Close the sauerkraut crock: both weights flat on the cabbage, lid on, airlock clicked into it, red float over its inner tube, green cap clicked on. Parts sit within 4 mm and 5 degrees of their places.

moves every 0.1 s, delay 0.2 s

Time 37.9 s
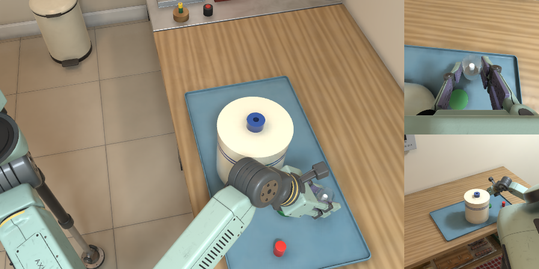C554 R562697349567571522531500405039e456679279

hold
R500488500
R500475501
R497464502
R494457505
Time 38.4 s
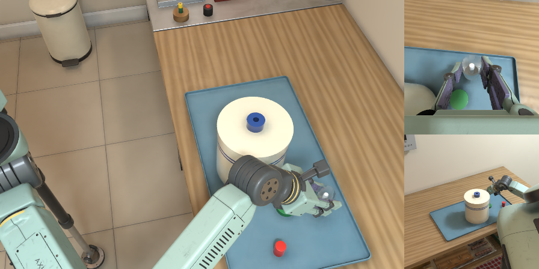C554 R562691349567571522531500405039e456676279

R489455509
R485454512
R482455515
R479457517
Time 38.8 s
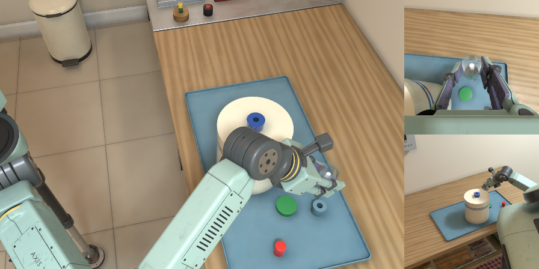C554 R557672353567571522531500405039e458664280

R476462519
R472466522
R468471526
R466477528
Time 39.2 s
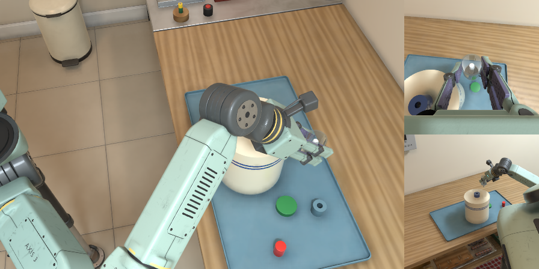C554 R547655361567571522531500405039e459652282

R464484529
R466491527
R473496522e503491507
R480499517e504495506
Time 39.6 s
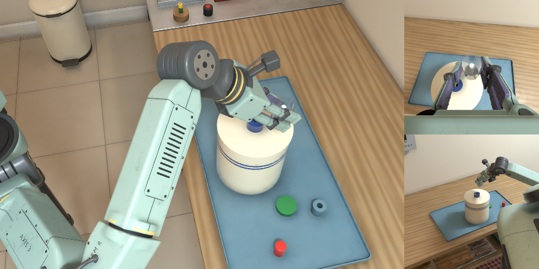C554 R532647373567570522531500405039e459644285

R487500511
R493500506
R497501502
hold
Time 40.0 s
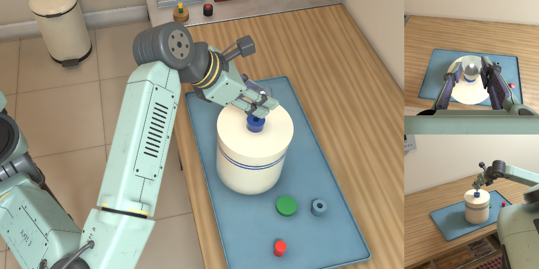C554 R525647379567571522531500405039e460642287

hold
hold
hold
R500505500
R499511500
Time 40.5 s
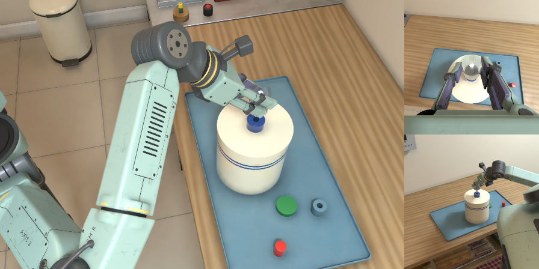C554 R525647379567571522531500405039e460642287

R500514500
R500512500
R500506500
hold
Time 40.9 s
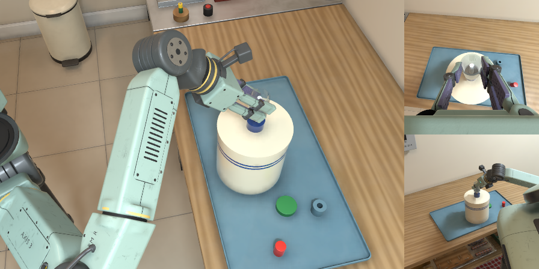C554 R525652379567571522531500405039e460644286

hold
R500507500
R500514500
R500515500
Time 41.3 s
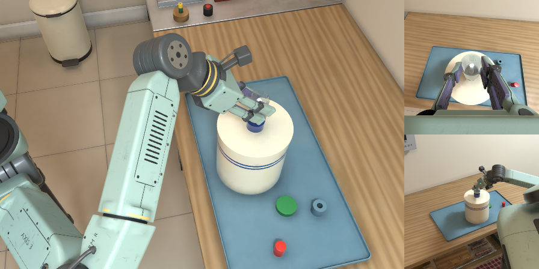C554 R525654379567571522531500405039e460645285

R500512500
R500511500
hold
R501507500
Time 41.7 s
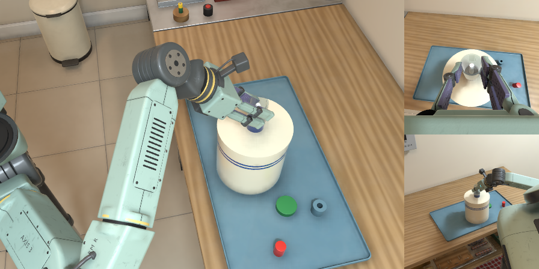C554 R525656379569569523531500405039e459647284

R501503500
R500499500
R500496500
hold
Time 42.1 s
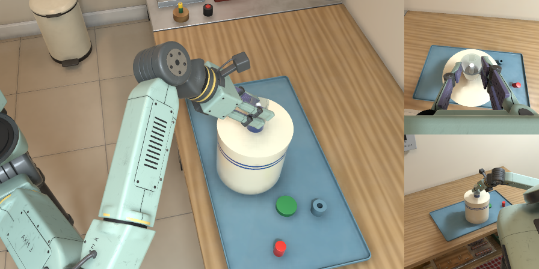C554 R525656379568570522531500405039e459646285

R500496500
hold
hold
hold
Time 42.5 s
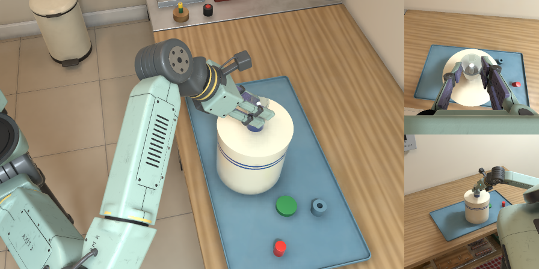C554 R525655379567571522531500405039e460646285

R499500500
R499502500500500500514
R500502500
hold
hold
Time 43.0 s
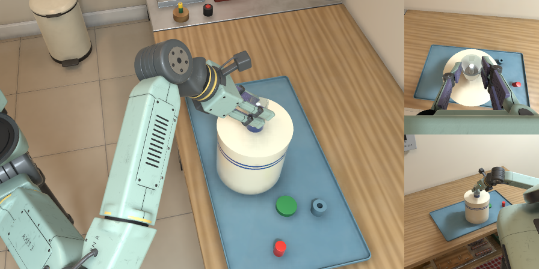C554 R525656379567571522531500405047e460646285

hold
hold
R495489498
R491477497
R488469496
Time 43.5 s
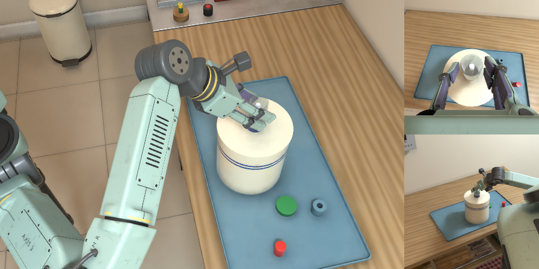C554 R524654379567571522531500405053e459645285

R489468494499500500489
R494474486499500502500
R501484476499500504500e494501495
R509494464499500505500
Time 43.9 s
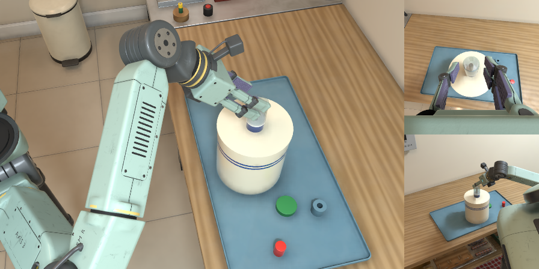C554 R520642376567571522531500405050e456639285

R514502455498500506500
R516510452498500506500
R516517452497500506500
R515526455497500507500
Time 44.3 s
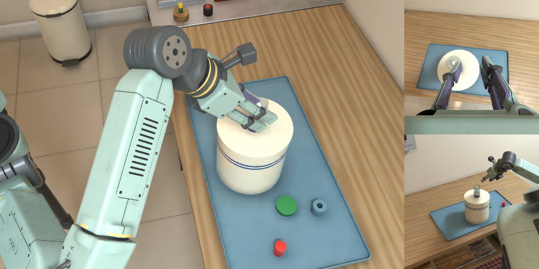C554 R524641360561577520531500405042e452644279

R513533460498501507500
R511539466498501506500
R509543471497500506500e495526492
R508547474497500507500
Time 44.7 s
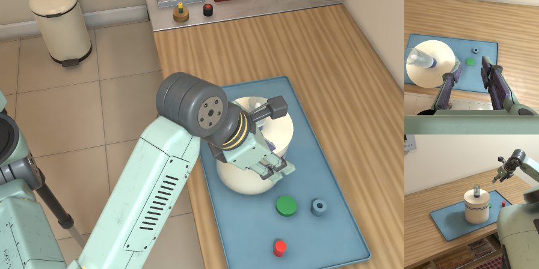C554 R530653341553583518531501405042e447653274

R507548477497500507500
R507546478498501506500
R506544481498501505500
R505538487498500504500
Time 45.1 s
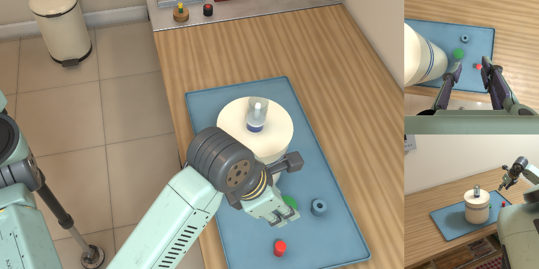C554 R534673330544589515531500405042e445664271

R503527494499500503500
R501517498499500502500
R500510500
hold
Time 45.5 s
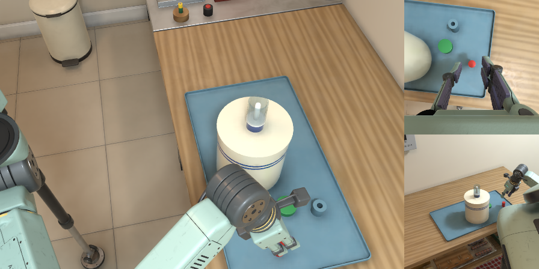C554 R536688325539591513531500405042e444670271

hold
hold
hold
R501500500
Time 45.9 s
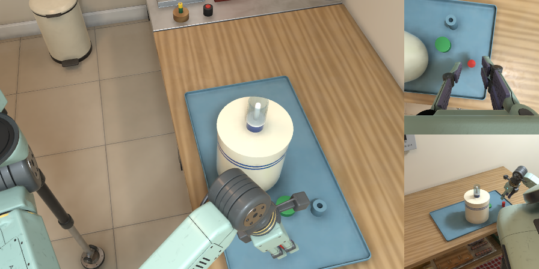C554 R536689325539591513531500405042e444670271

hold
R500500500
hold
R500502500
R501512500
R503523500
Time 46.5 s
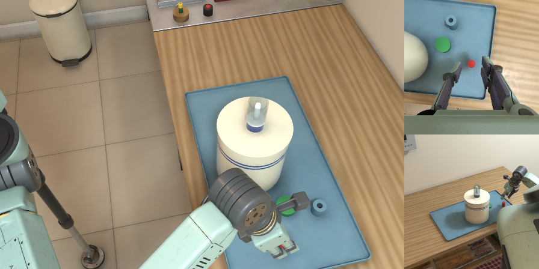C554 R536690325539591512531500405042e444670271

R503526500
R502521500
R501514500
R501508500
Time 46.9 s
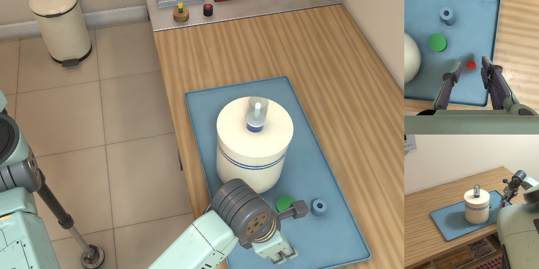C554 R537699325539591512531500405042e443675271

R500503500
hold
R500500500500501500468
hold
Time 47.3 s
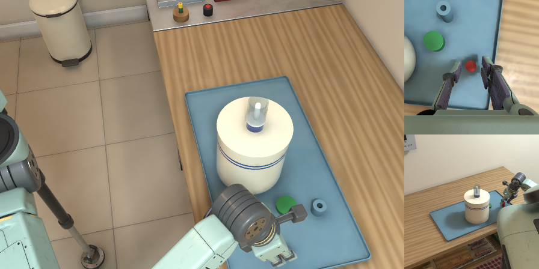C554 R537701326539591513531500405042e443676271

hold
hold
hold
hold
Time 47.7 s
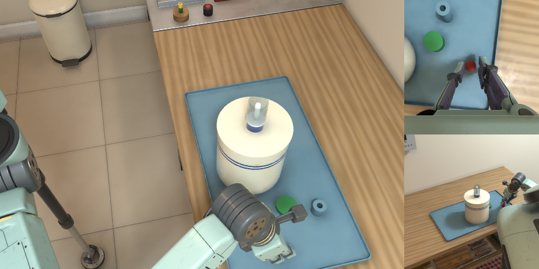C554 R537701326539591512531500405022e443676271

hold
hold
hold
hold
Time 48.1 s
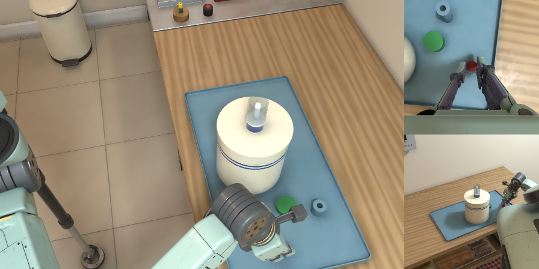C554 R537701326539591512531500405022e443676271

R500487501
R499473502e507488503
R498461506
R497456511
R497451514
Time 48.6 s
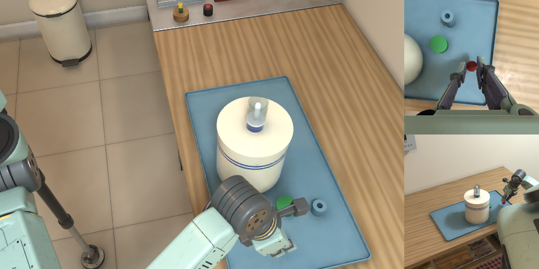C554 R537689327539591512530500405021e445672271

R497450516
R497451515
R497452515
R496450516e507463513
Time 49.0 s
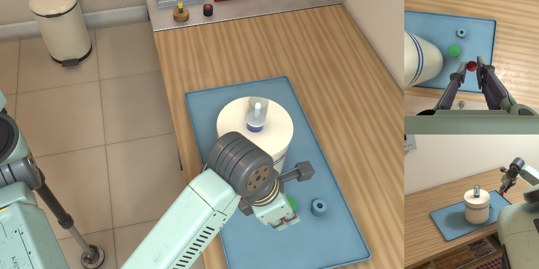C554 R535667334539591512531500405021e450657275

R496450516e501455514
R496451516
R496454518
R494460527
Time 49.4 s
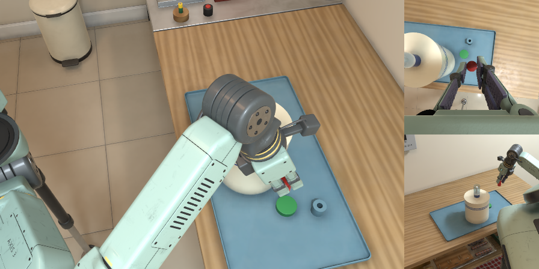C554 R533648340539591512530500405021e452640282

R492469536
R490482543
R489494548e517492521
R489502548e519498520
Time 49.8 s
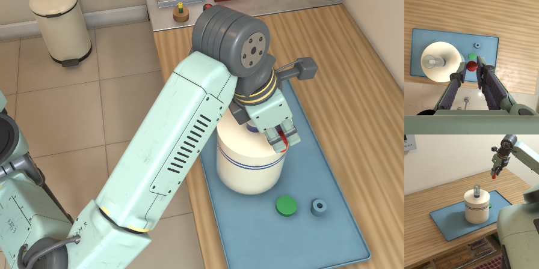C554 R529634357539591512530499405021e456629291

R490505545
R491506535
R493505526
R497504515
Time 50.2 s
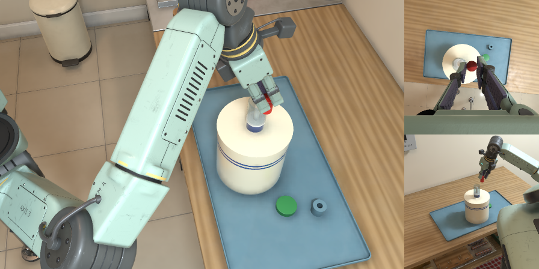C554 R525636374539591512530499405021e463627299

R498503509
hold
hold
hold
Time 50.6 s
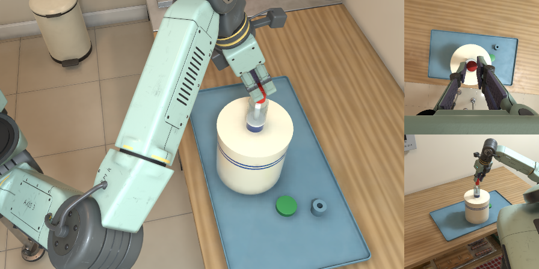C554 R524637379539591512531500405021e464626301

hold
R500500500
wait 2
R500507501
R501514502
R501516501
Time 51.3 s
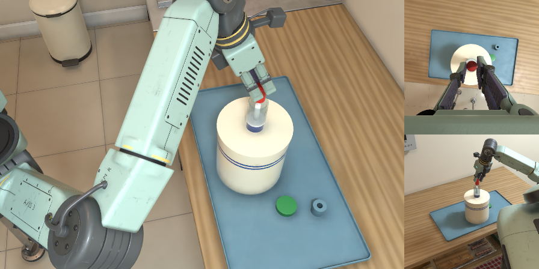C554 R524638379539591512531500405021e464627301

R501514500
R500510500
R500506500
hold
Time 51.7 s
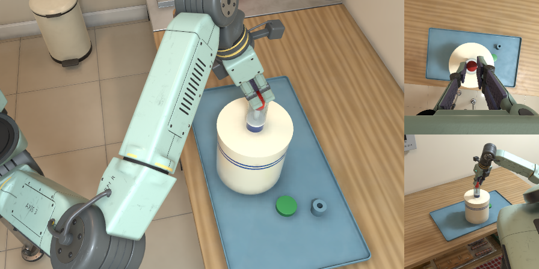C554 R525644379539591512531500405021e465629299

hold
hold
R500500500500500500512
hold
hold
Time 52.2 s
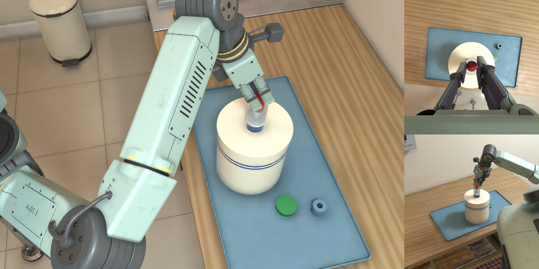C554 R525645379539591512531500405022e465630299

hold
hold
hold
hold
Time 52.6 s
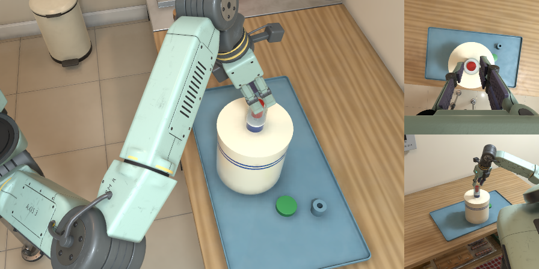C554 R525645379539591512531500405034e465630299

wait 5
R499489499500497500512
R497481496500495501524
R491489486499492502500
R485504476499489502529e492517479
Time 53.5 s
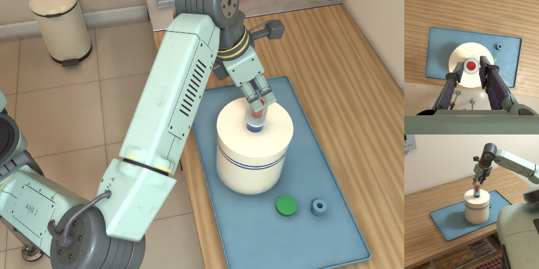C554 R524640377537592514536500407041e464628299

R481515466499486502500e488527470
R479520460498483503500e478524465
R484520455498481504500e471517466
R495517452498481504500e469509472
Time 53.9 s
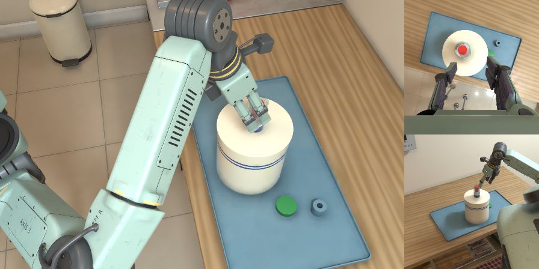C554 R515647362530593520556499417066e458637287

R510512453497481504500e481506484
R522509457497481503500e491500494
R531515468497482503500e504502502
R534524480497482502500
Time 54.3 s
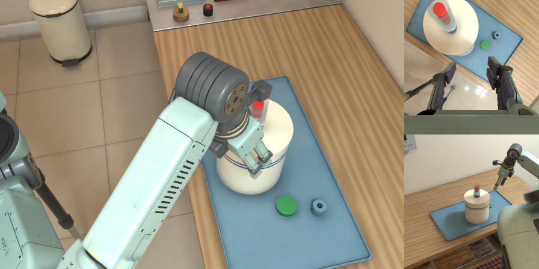C554 R519651345521595524575500434066e449640279

R531535498496482502500e520509511
R527542511496483501500e519506512
R525545518497487500500e520511512
R524546519498492500500
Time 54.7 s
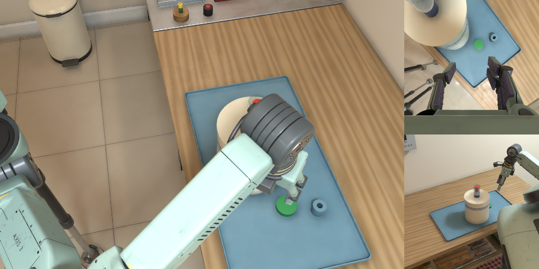C554 R533665342511597524590501456066e457644283

R524546519499496500500
R522544518
R515537513
R508529508
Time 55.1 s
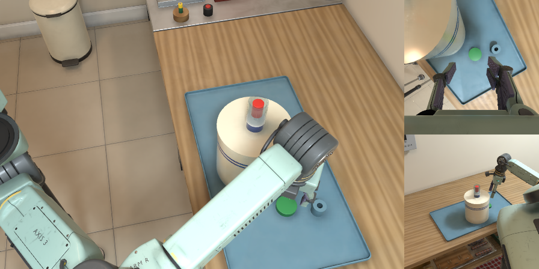C554 R543685349508597523593501463066e465652288

R503519505
R501511503
R500505501
hold
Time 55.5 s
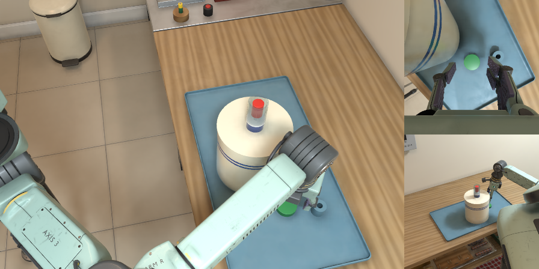C554 R545694352509597523593500463066e467656289

hold
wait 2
R500512498
R500523497
R501526498
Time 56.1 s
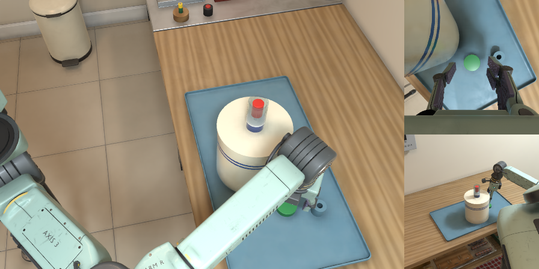C554 R545696351509597523593500463066e466658288

R500522500
R500514501
R500508500
hold
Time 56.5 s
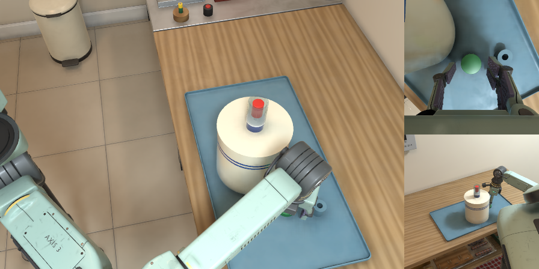C554 R545705351509597523593500463066e466662287

hold
R500500500500500499467
hold
hold
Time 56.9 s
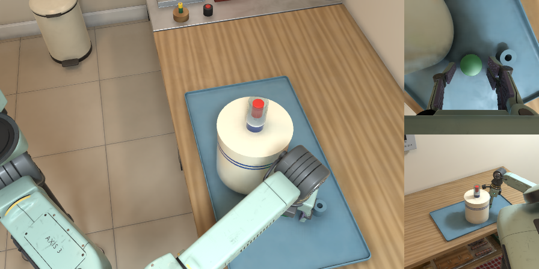C554 R545706351509597523593500463066e466663287

hold
hold
hold
hold
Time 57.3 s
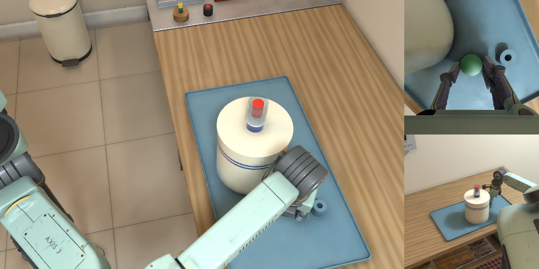C554 R545706351510597523593500463046e466663287

hold
hold
hold
R500487500500502500500
R500473500500504500500
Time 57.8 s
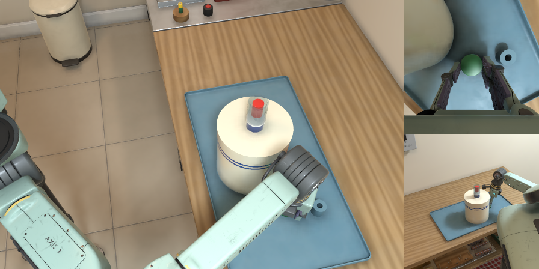C554 R545706351510597523593500463046e466663287

R500460500499507500500
R500454500500509501500
R500450500500510501500
R500448500500511500500
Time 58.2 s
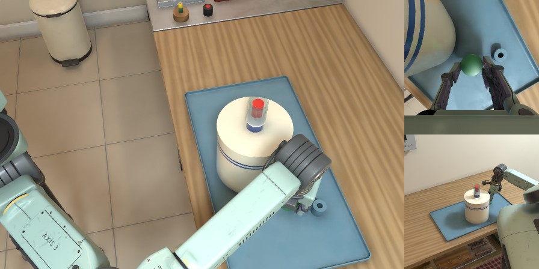C554 R545691351511597521589500454046e466654288

R500449501500511500500
R500450501500510500500
R498451503500510500500
R494451508500510500500
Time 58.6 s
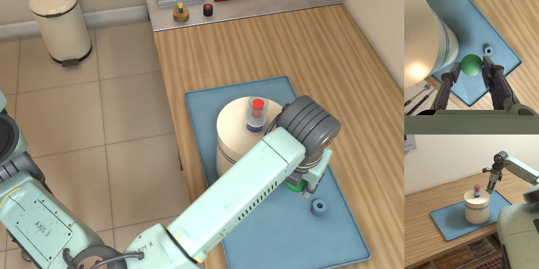C554 R545669351515597520580500440046e465641293

R489453515500511499500
R485458521499511500500
R480468528500510500500
R476477534500510500500
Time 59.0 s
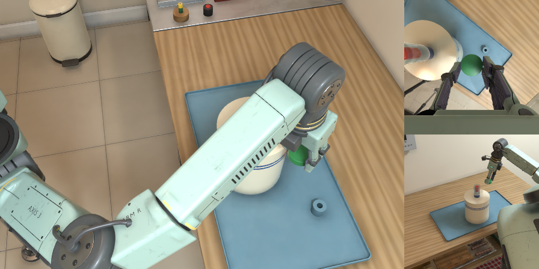C554 R542650355518597517571499429046e464628299

R473486536500510500500e502492510
R474494535500509500500e508501509
R479500529500507500500e506501507
R485501520500505501500
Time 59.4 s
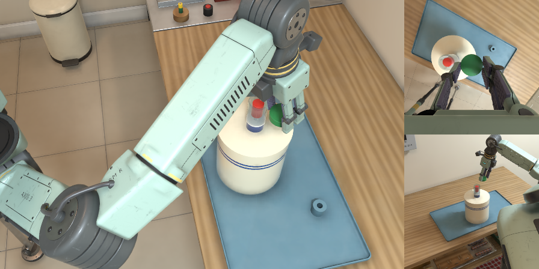C554 R530641372521597513558499419046e464624303

R491501512501503501500
R495501507501502500500
hold
hold
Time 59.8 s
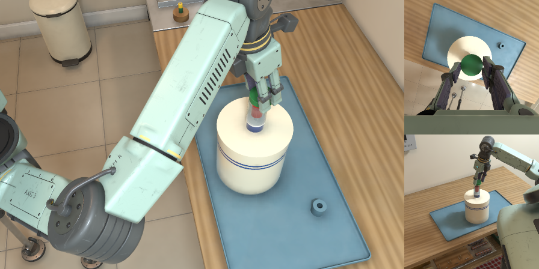C554 R525642378521597513553499415046e465623305

R500500500
hold
hold
R500506500
R500512500
